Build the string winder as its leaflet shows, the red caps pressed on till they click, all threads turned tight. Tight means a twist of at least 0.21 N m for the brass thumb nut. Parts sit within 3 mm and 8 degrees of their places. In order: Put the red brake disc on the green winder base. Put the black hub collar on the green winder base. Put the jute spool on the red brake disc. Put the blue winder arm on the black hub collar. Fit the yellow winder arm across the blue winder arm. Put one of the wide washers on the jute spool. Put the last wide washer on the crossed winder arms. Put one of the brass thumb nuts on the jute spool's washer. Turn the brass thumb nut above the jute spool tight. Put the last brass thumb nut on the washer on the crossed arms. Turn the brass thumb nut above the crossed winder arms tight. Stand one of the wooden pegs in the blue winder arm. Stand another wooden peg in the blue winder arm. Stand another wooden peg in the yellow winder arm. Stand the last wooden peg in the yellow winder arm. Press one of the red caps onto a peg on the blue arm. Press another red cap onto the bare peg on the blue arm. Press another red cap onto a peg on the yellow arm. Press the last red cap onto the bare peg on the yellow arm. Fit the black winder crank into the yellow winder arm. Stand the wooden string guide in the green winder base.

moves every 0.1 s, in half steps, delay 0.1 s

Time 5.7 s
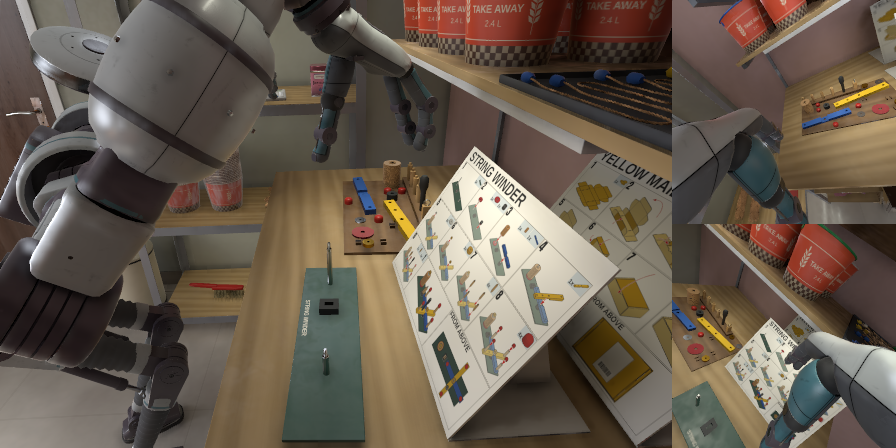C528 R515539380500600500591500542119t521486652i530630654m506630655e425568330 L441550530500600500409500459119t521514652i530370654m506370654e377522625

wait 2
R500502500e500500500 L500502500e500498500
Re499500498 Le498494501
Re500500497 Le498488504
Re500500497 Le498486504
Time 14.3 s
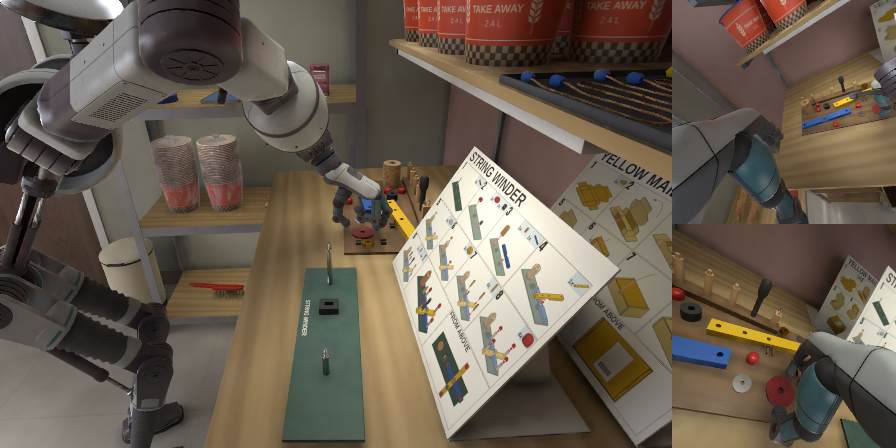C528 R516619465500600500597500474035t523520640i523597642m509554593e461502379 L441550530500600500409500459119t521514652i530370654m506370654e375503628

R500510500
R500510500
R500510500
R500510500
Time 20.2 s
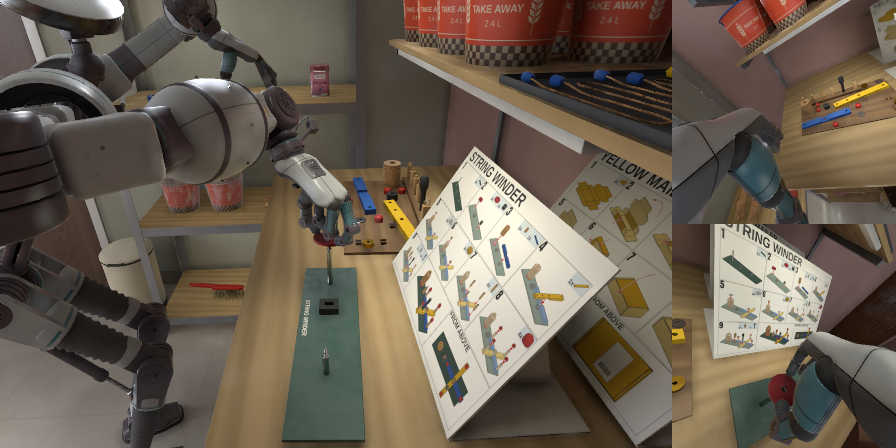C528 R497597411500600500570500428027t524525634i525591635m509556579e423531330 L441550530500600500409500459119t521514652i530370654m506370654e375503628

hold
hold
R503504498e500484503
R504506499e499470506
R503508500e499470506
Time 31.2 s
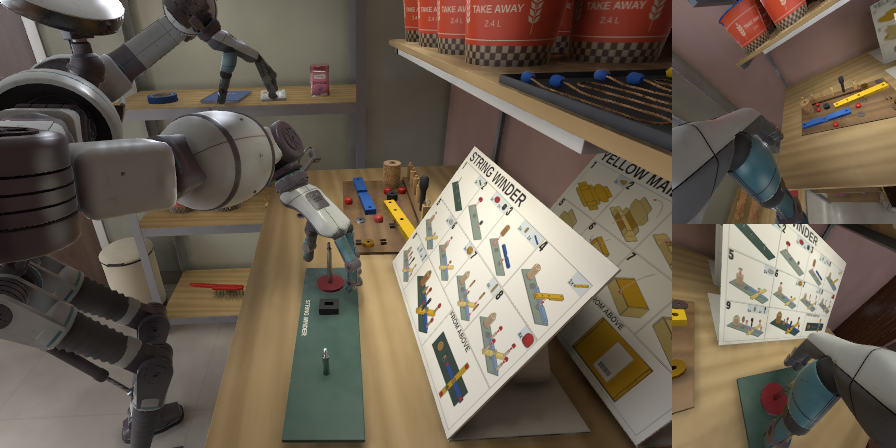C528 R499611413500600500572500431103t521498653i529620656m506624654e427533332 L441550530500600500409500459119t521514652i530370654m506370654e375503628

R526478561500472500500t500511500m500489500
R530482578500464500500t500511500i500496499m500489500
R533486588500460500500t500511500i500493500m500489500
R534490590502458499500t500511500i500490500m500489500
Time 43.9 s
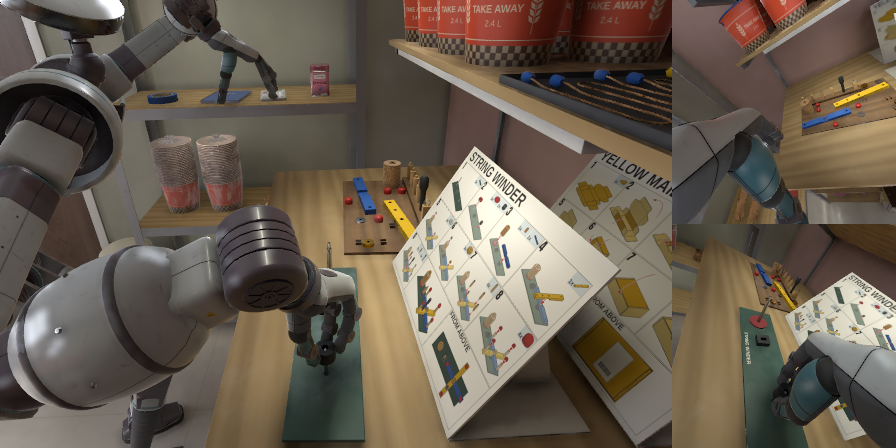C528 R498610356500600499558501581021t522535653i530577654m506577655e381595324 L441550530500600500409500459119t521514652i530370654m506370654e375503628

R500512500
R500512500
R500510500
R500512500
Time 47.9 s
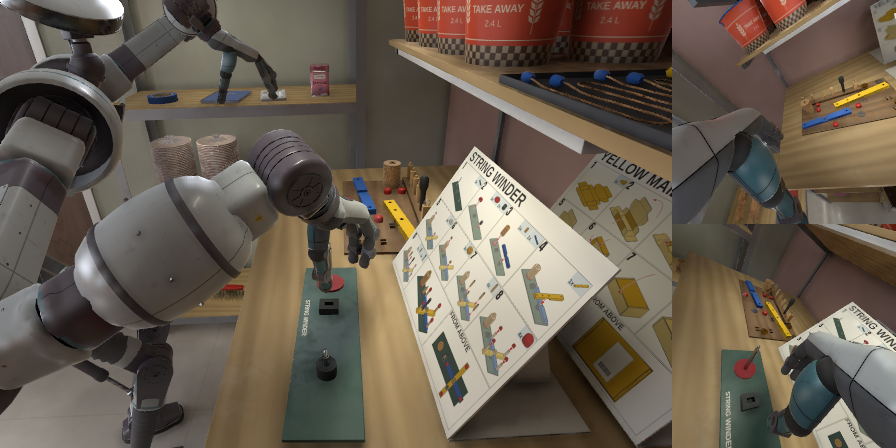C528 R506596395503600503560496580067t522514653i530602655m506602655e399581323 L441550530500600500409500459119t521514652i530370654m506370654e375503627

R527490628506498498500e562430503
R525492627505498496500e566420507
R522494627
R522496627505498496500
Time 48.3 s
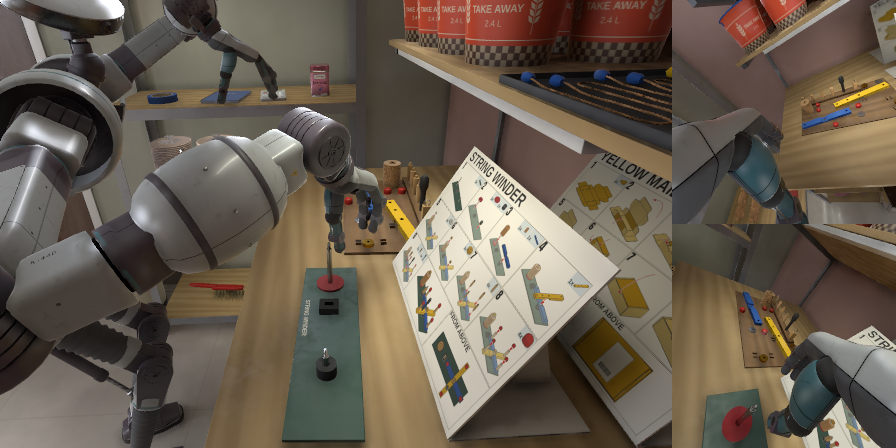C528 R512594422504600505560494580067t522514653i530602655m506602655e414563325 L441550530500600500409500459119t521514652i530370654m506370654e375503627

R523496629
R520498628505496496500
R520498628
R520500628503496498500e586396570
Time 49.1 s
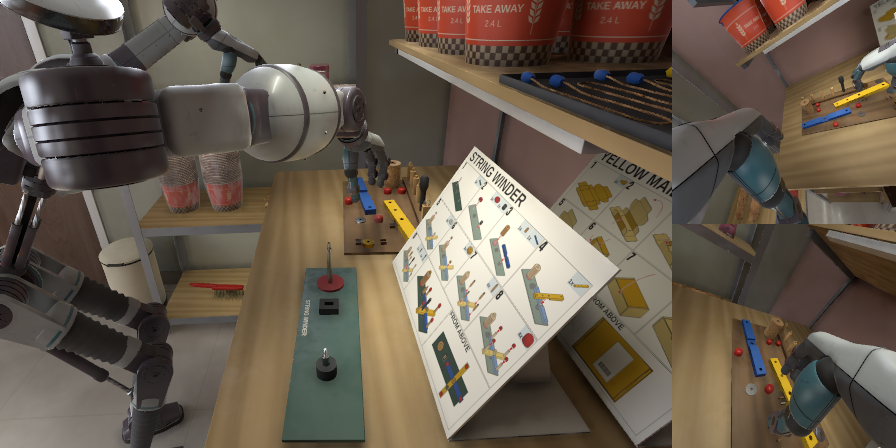C528 R520594476505599509554490583067t522514653i530602655m506602655e450519354 L441550530500600500409500459119t521514652i530370654m506370654e375503627

R529498624503486498500
R534498623505486496500
R537498620505482496500
R537500618504480499500
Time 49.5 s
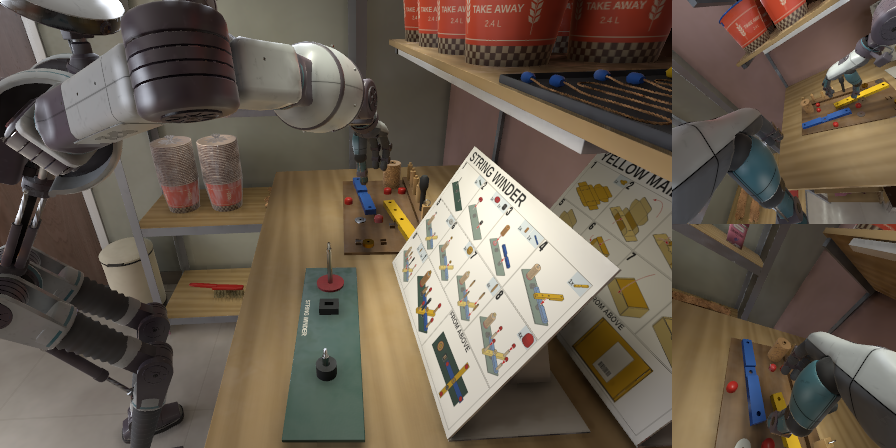C528 R526593503506599511545488588067t522514653i530602655m506602655e465512377 L441550530500600500409500459119t521514652i530370654m506370654e375503627

R542502614504478499500
R546504609505478496500
R546508596505478496500
R543510583503480498500
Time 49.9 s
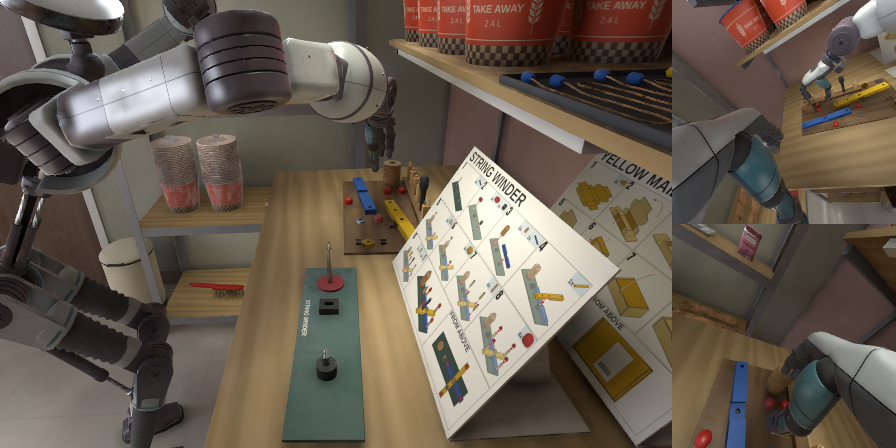C528 R534594527504599513530486594067t522514653i530602655m506602655e476519397 L441550530500600500409500459119t521514652i530370654m506370654e375503627

R539512564504484499500
R529512548504488499500
R522512529503492498500
R513508517503494498500
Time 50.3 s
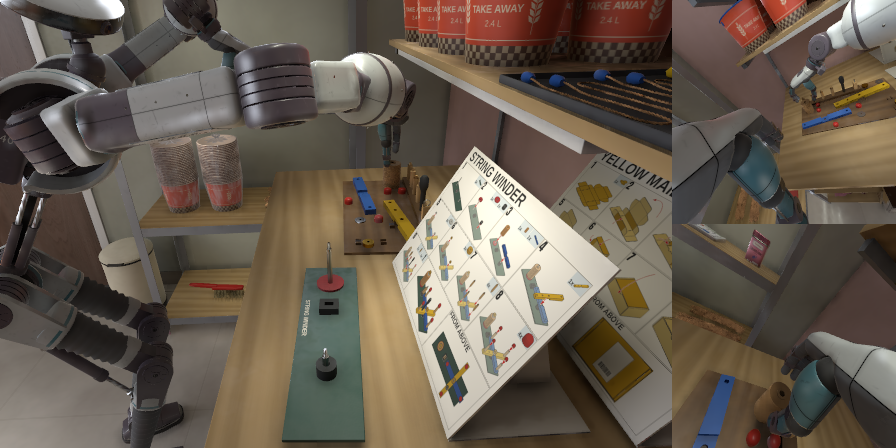C528 R541597540502599516520484597067t522514653i530602655m506602655e481528409 L441550530500600500409500459119t521514652i530370654m506370654e375503627

R506504508
hold
hold
hold
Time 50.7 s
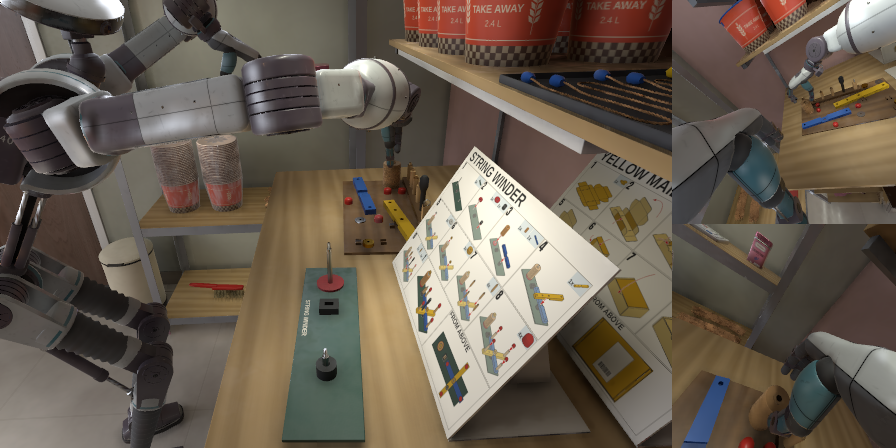C528 R542597541503599517518483597067t522514653i530602655m506602655e482530410 L441550530500600500409500459119t521514652i530370654m506370654e375503628

hold
R500508500
R500518500
R500534500
R502544499
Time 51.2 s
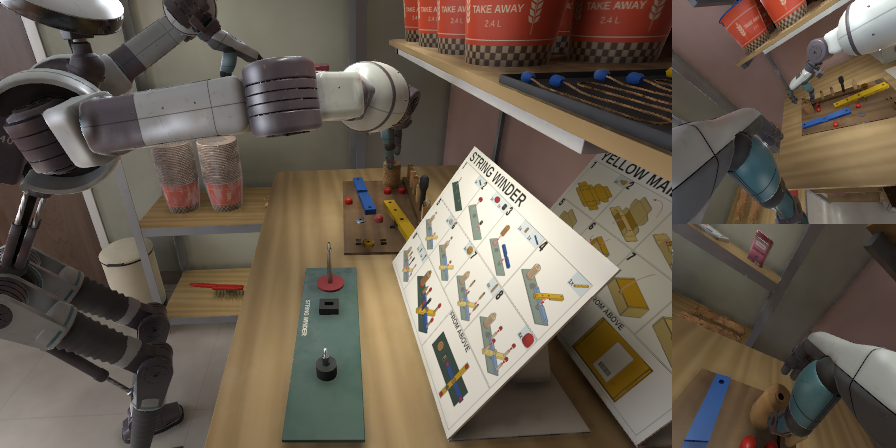C528 R542601541503599517518483597067t522514653i530602655m506602655e482531410 L441550530500600500409500459119t521514652i530370654m506370654e375503628

R502544499
R500534500
R500524500
R499514498
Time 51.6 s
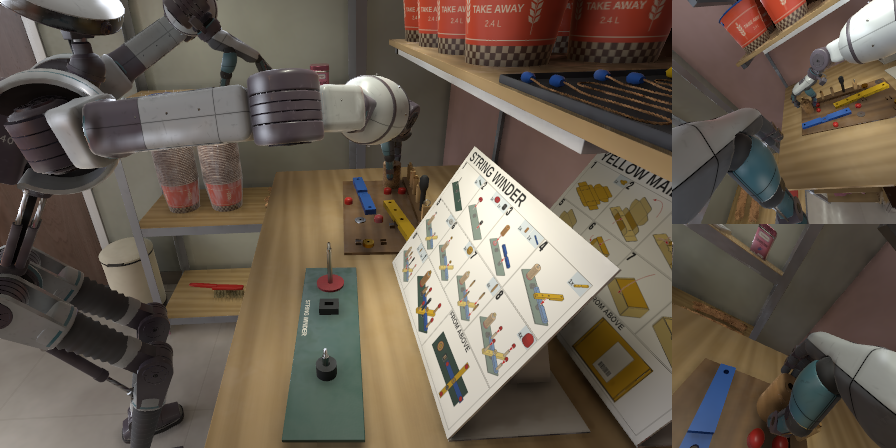C528 R542609541503599517518483597067t522514653i530602655m506602655e483535410 L441550530500600500409500459119t521514652i530370654m506370654e375503628

R500504500
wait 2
R500500500t500505500i500497500m500496500
Rt500507500i500495500m500495500
Rm500495500
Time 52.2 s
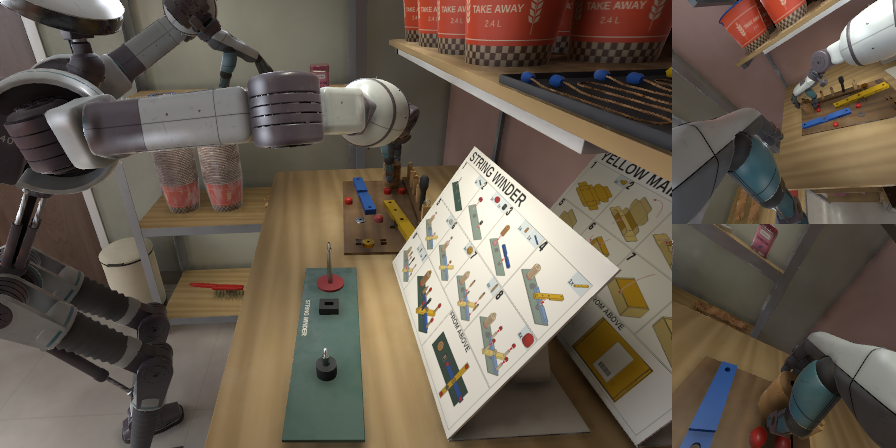C528 R542609541503599517518483597064t522516653i530600655m506600655e483535410 L441550530500600500409500459119t521514652i530370654m506370654e375503628

Rt500504500i500495500m500495500
Rt499503500i500495500m500495500
Rt499503500i500495500m500495500
Rt500503500i500495500m500495500
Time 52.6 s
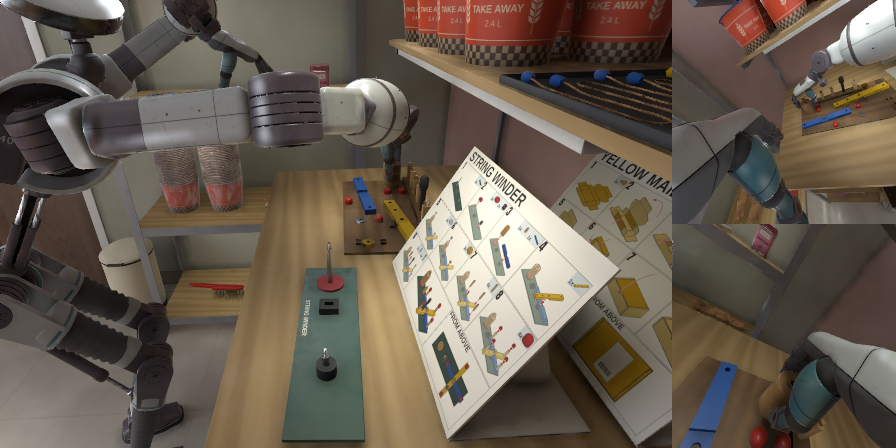C528 R542609541503599517518483597052t522521653i530594655m506594655e483535410 L441550530500600500409500459119t521514652i530370654m506370654e375503628

Rt500504500i500495500m500495500
Rt500502500i500498500m500499500
Rt501509499i500495499m500498499
Rt501516497i500492498m500496498
Rt501518497i500490498m500495498
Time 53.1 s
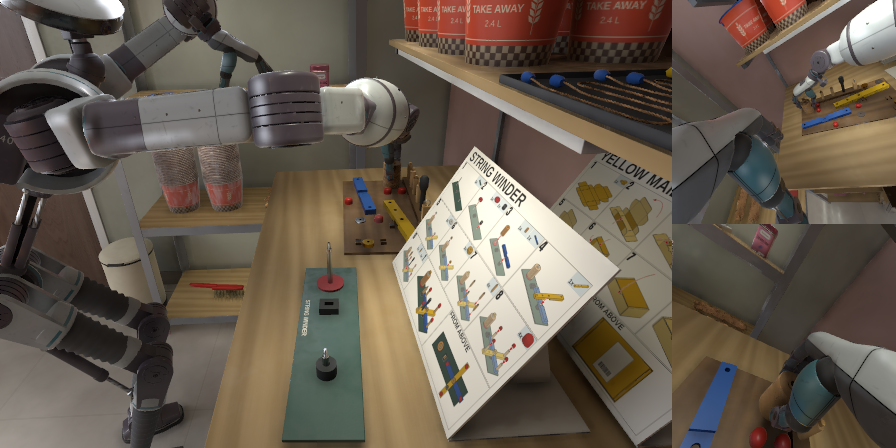C528 R542609541503599517518483597048t521523653i530591655m506591655e483535410 L441550530500600500409500459119t521514652i530370654m506370654e375503628

Rt501519497i500488498m500493499
Rt501518497m500493499
hold
hold
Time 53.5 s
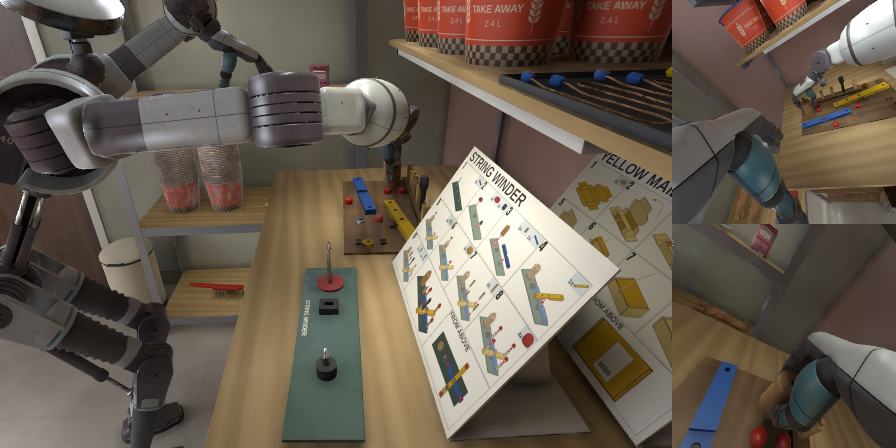C528 R542609541503599517518483597046t521524653i530590654m506591655e483535410 L441550530500600500409500459119t521514652i530370654m506370654e375503628

R500490500
R499480498
R496470485
R490466470
R480462445500498500500
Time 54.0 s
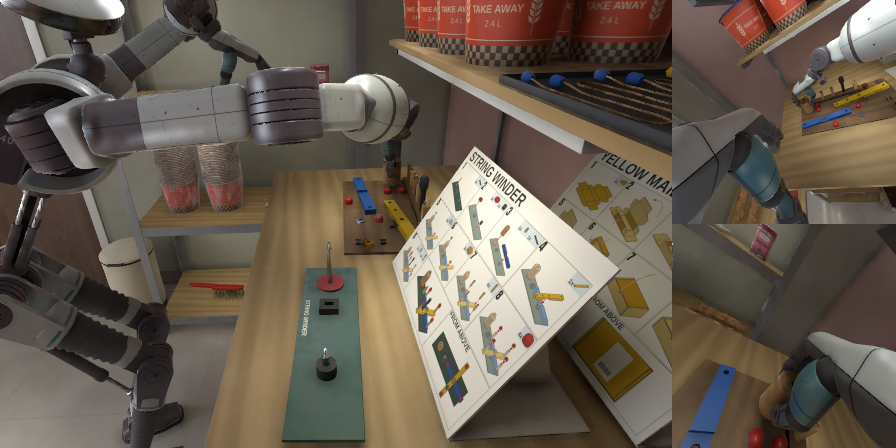C528 R542605539503599517518483597046t521524653i530590654m506591655e482532407 L441550530500600500409500459119t521514652i530370654m506370654e375503628

R473458422500496500500
R467460402501494502500
R462466388501494502500
R460474382500494500500
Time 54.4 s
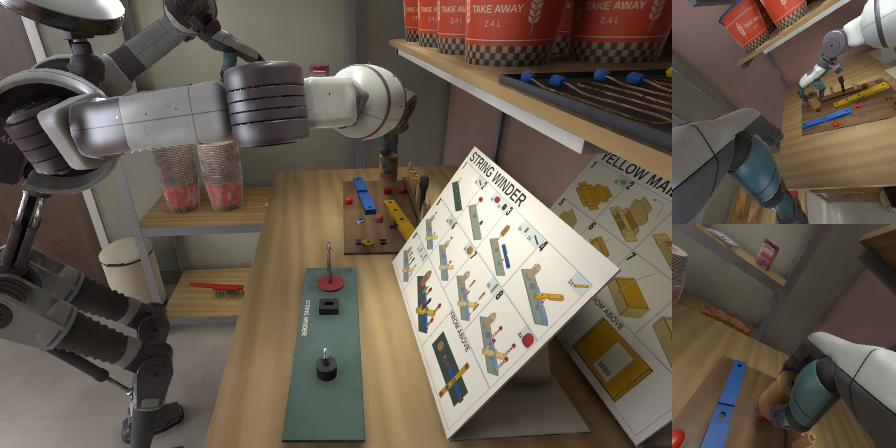C528 R536597522503598517515482597046t521524653i530590654m506591655e475530387 L441550530500600500409500459119t521514652i530370654m506370654e375503628

R459476380498492501500
R457480382500492503500
R457480382500492503500
R459480380500492503500
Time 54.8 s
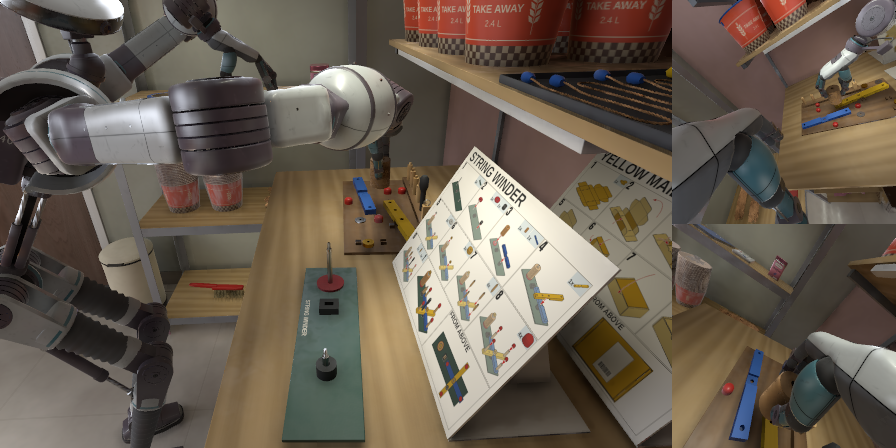C528 R527592497502598518510482598046t521524653i530590654m506591655e462533365 L441550530500600500409500459119t521514652i530370654m506370654e375503628

R459480380498492501500
R459478380498492501500
R457478382500492503500
R457476382500492503500
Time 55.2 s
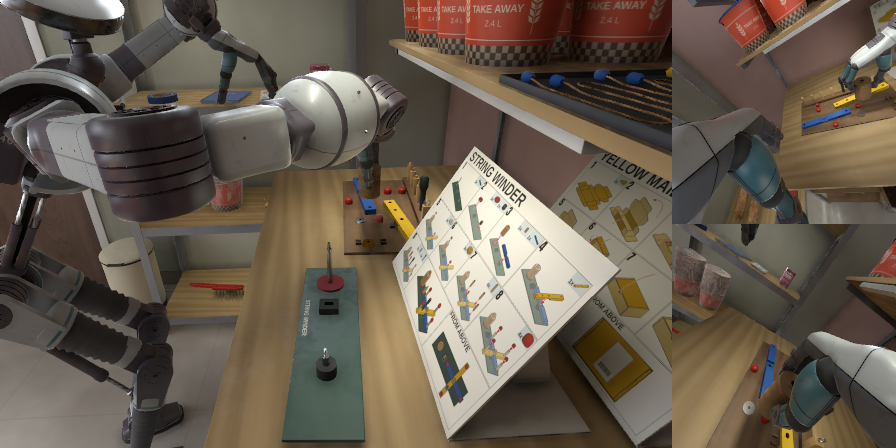C528 R519587472502598518505482598046t521524653i530590654m506591655e447538346 L441550530500600500409500459119t521514652i530370654m506370654e375503628

R457478382498492501500
R457476382498492501500
R456476383498492501500
R456478383498492501500
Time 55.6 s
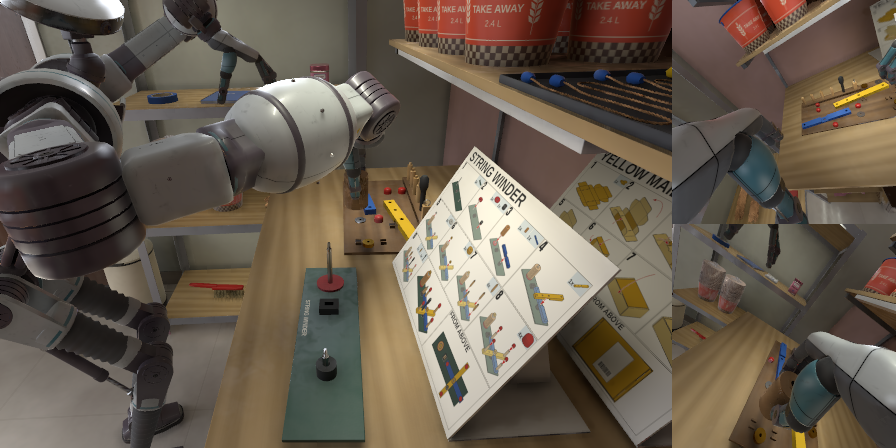C528 R509582447501598518500482598046t521524653i530590654m506591655e429546333 L441550530500600500409500459119t521514652i530370654m506370654e375503628

R458480386498492504500
R462488395498492504500
R467498407e445528471
R474506427498496501500
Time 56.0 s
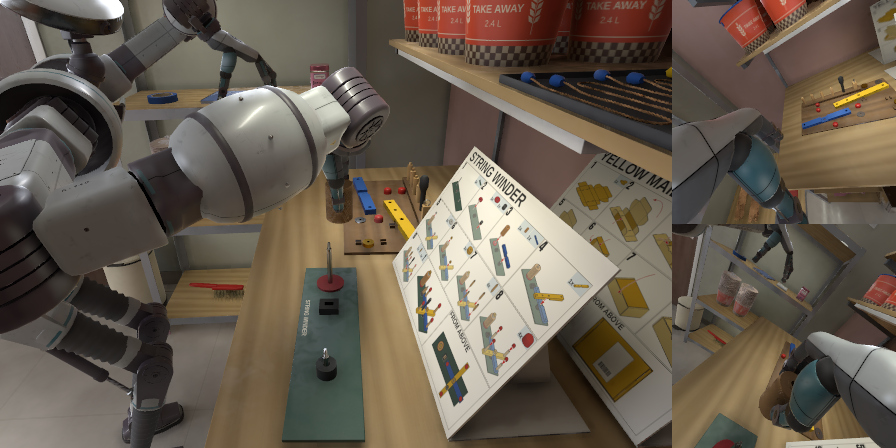C528 R501579424500598518495482598046t521524653i530590654m506591655e415554325 L441550530500600500409500459119t521514652i530370654m506370654e375503628

R481510442498496501500t503518497
R488510461498496501500
R493510478
R498504491
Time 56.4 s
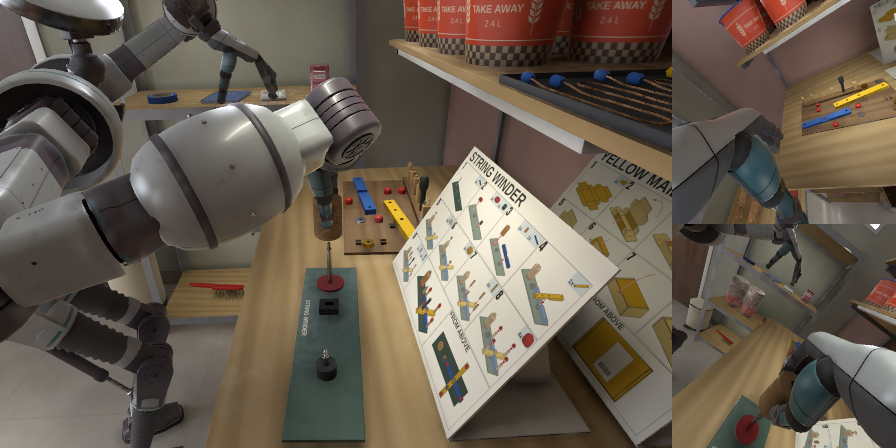C528 R497581413499598518492482598046t522524653i530590654m506590655e409557323 L441550530500600500409500459119t521514652i530370654m506370654e375503628

hold
R499500498
hold
R500500500
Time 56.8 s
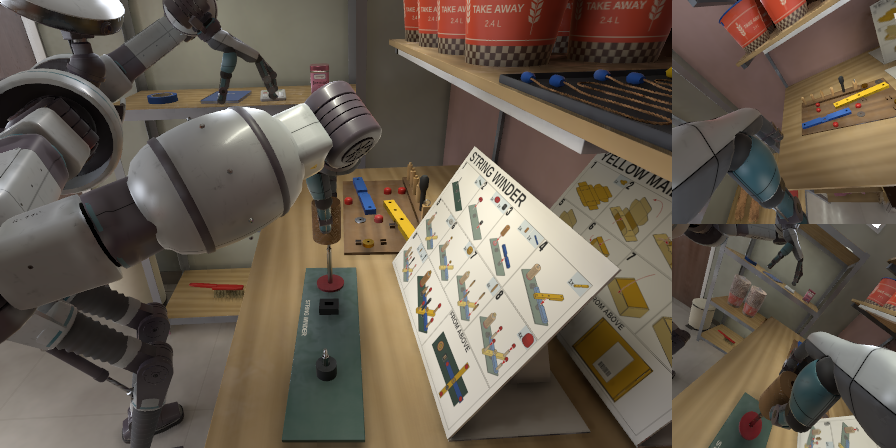C528 R497581412498598518492482598046t522524653i530590654m506590655e409557323 L441550530500600500409500459119t521514652i530370654m506370654e375503628

hold
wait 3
R501502502t501518496
R502504503
R502508503
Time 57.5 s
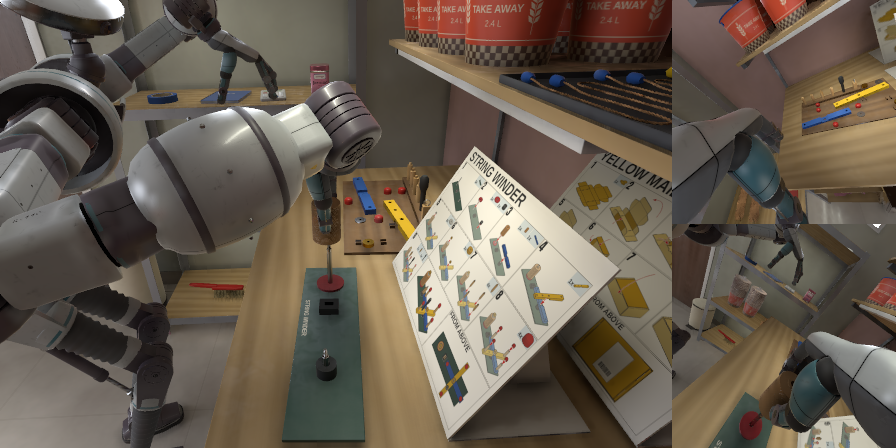C528 R497582412498598518492482598046t522524653i530590654m506590655e410556323 L441550530500600500409500459119t521514652i530370654m506370654e375503628

R501510502
R500510500
R500510500
R500510500
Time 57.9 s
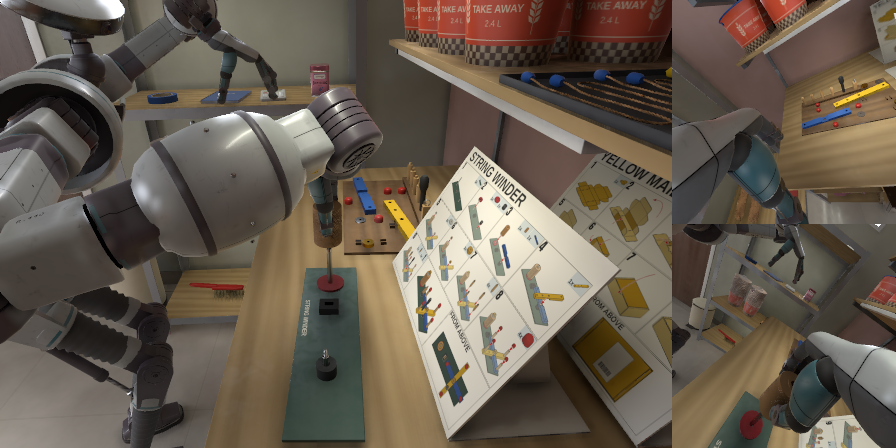C528 R497584412498598518492482598046t522524653i530590654m506590655e409557323 L441550530500600500409500459119t521514652i530370654m506370654e375503628

R500510500
R500510500
R500510500
R500510500
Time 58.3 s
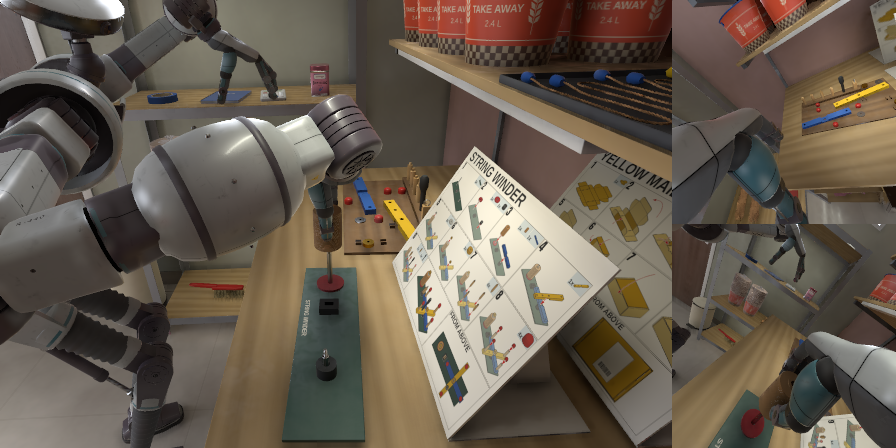C528 R497586412498598518492482598046t522524653i530590654m506590655e409557323 L441550530500600500409500459119t521514652i530370654m506370654e375503628

R500508500
R500508500
R500506500
hold
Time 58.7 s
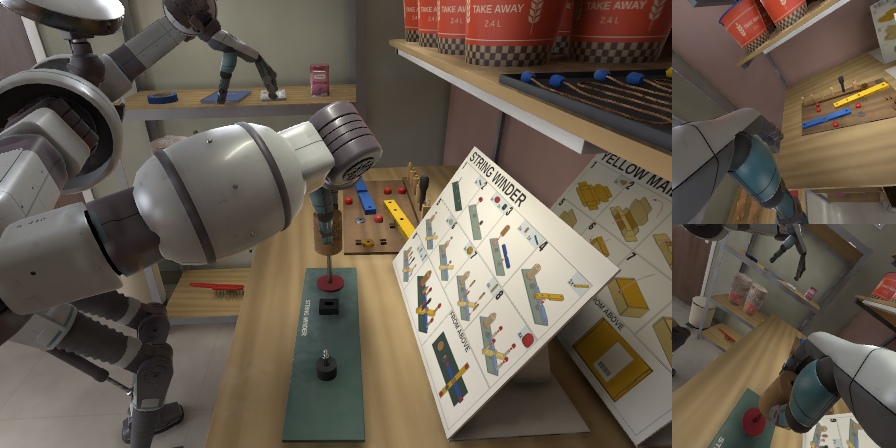C528 R497588412498598518492482598046t522524653i530590654m506590655e409557322 L441550530500600500409500459119t521514652i530370654m506370654e375503628

Rt500518497
hold
hold
R500506500
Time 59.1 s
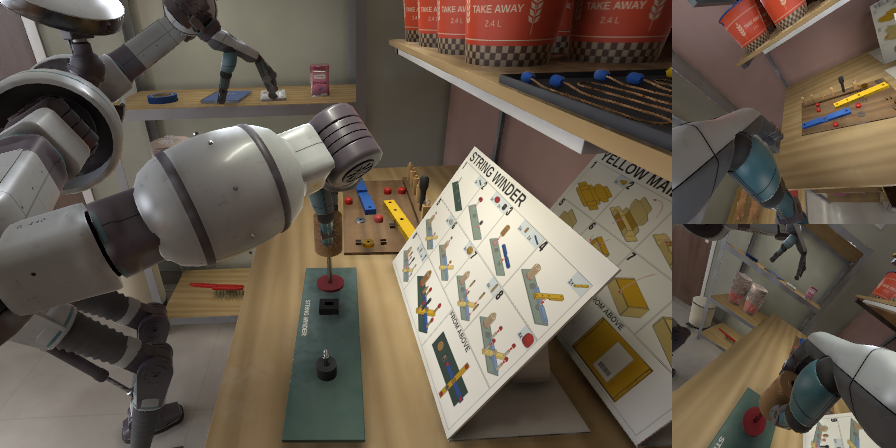C528 R497588412498598518492482598046t521523653i530590654m506590655e409557322 L441550530500600500409500459119t521514652i530370654m506370654e375503628

R500512500
R500524500
R500534500
R500544500
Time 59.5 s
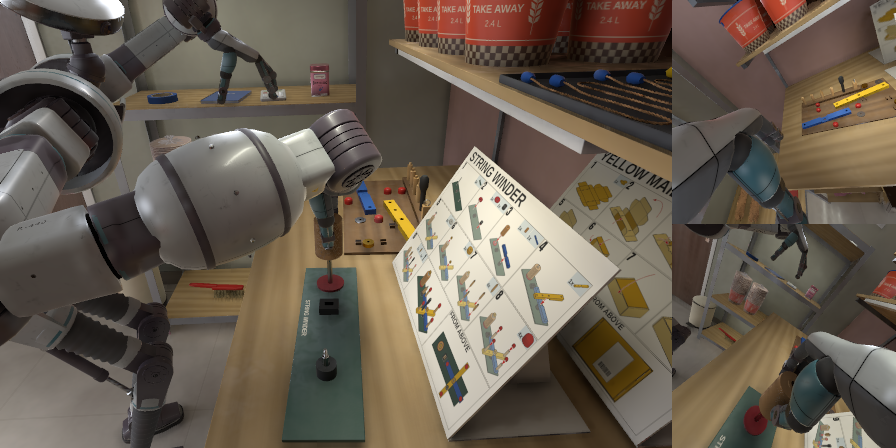C528 R497592412498598517492482598046t521523653i530590654m506590655e408558322 L441550530500600500409500459119t521514652i530370654m506370654e375503628

R500546500
R500544500
R500540500e496498498
R500532500e500496500
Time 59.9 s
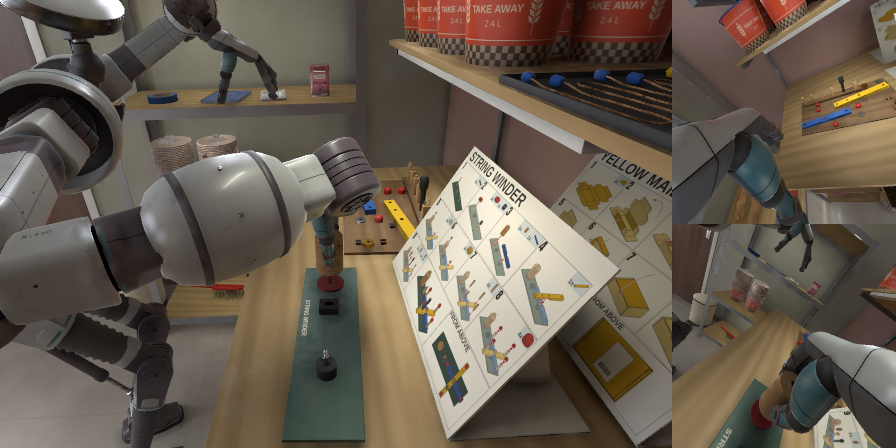C528 R497602412498598518492482598046t521523653i530590654m506590655e408558322 L441550530500600500409500459119t521514652i530370654m506370654e375503628

R500524500e500498500
R500514500e500500500
R500508500e500498500
hold
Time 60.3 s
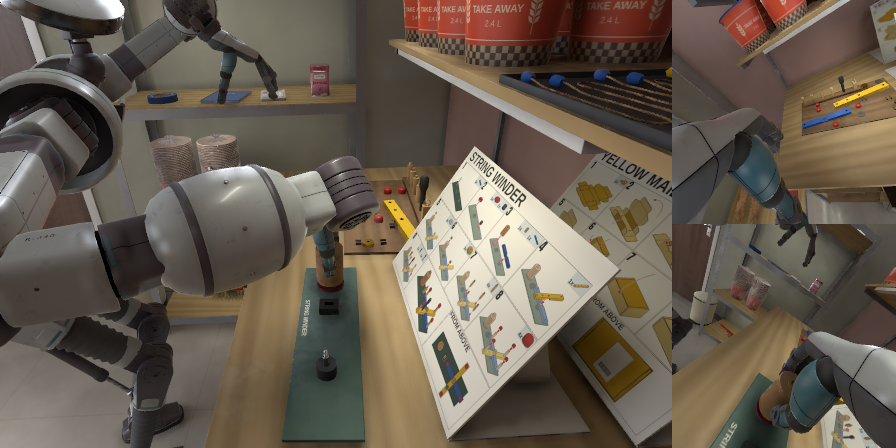C528 R498606413498598518492482598046t521523653i530590654m506590655e408558322 L441550530500600500409500459119t521514652i530370654m506370654e375503628

hold
R499500498
Rt503518497
Rt502514498i499492499m500495499
Rt501505500i500497500m500498500
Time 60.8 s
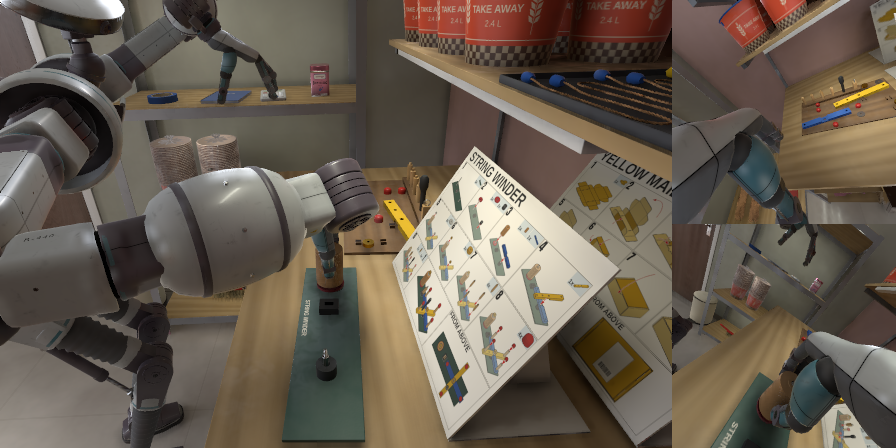C528 R497607413498598517492482598046t521524653i530590654m506590655e407558322 L441550530500600500409500459119t521514652i530370654m506370654e375503628

R500498500t499500500i501500500m500501500
R500496500t499499500i501500500
Ri500501500
R500496500t500499500m500501500
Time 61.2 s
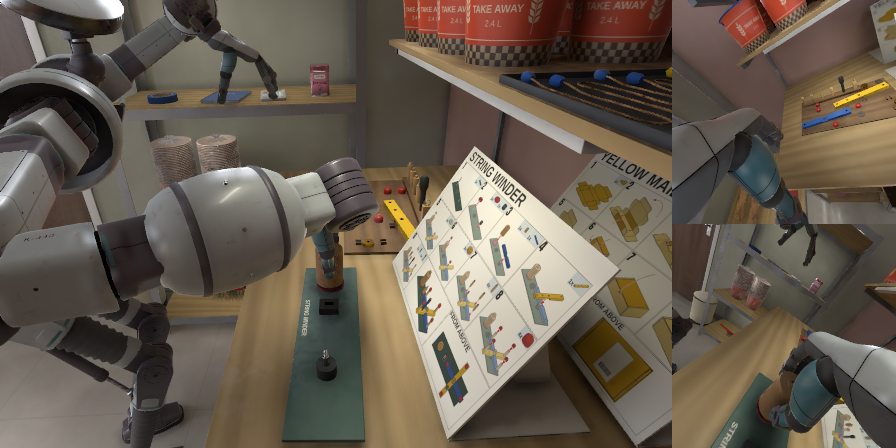C528 R497606412498598517492482598049t520522653i531591655m506592655e407558322 L441550530500600500409500459119t521514652i530370654m506370654e375503628

R500496500t500497500i499503500m500503500
R500492500t500496500i500504500m500504500
R500484500497500500500t500498500
R500466500i500501500m500501500
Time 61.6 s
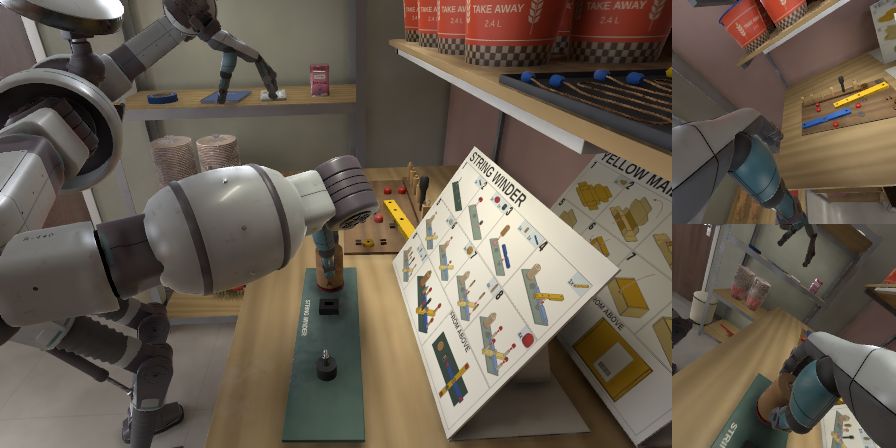C528 R497605412498598517492483598056t520519653i530595655m506595655e408558322 L441550530500600500409500459119t521514652i530370654m506370654e375503628

R500450503497500500500t501501500
R500450510496504501500
R504456522496510501500t501501500
R507464542497520500500
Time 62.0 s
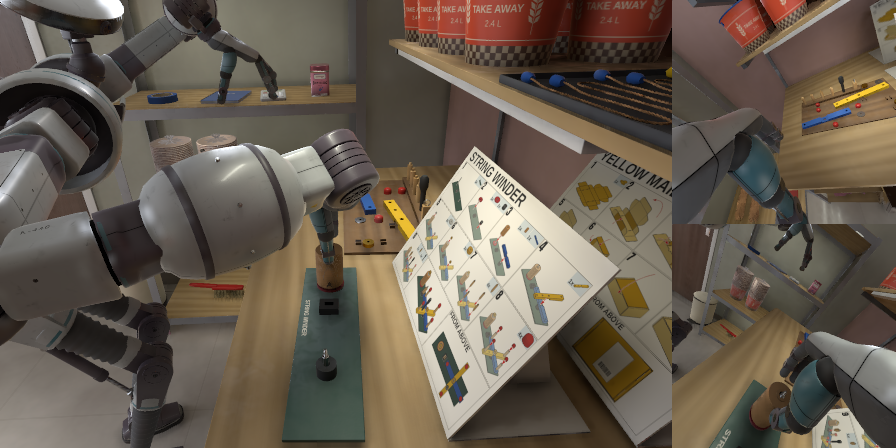C528 R497596414499599514494485599056t521519653i530595655m506596655e409557323 L441550530500600500409500459119t521514652i530370654m506370654e375503628

R510470563497528500500
R514482580497536500500t500501500
R518494589497540500500
R519504594497542500500
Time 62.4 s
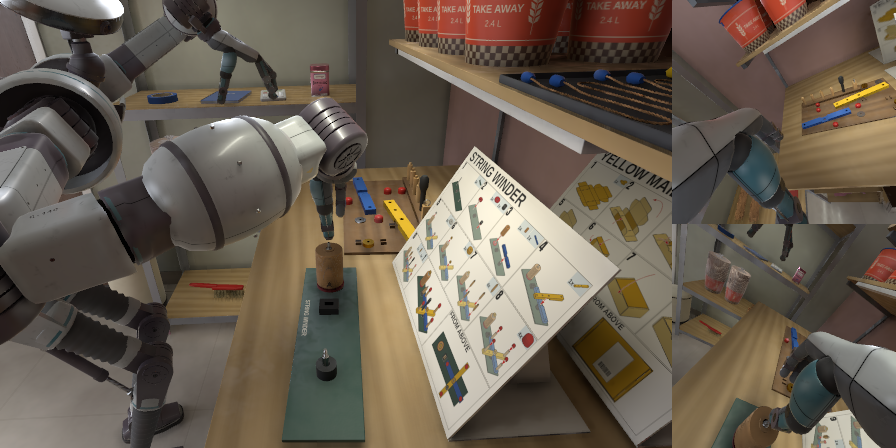C528 R500590428501599511516489598055t521520653i530595655m506596655e414554324 L441550530500600500409500459119t521514652i530370654m506370654e375503628

R520510595499542498500
R523512596500542500500
R523514596500542500500
R524516597499540498500
